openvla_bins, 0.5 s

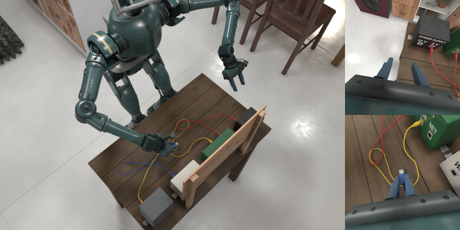R 1 150 1511, 50 13 86, 54 73 -42, 14. L 348 -153 1613, 41 77 48, -73 60 -34, 50. Base. Camera 2246, 0 -50 -87

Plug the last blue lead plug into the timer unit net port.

150 119 123 127 163 190 0 128 128 128 128 128 128 117 128 128 128
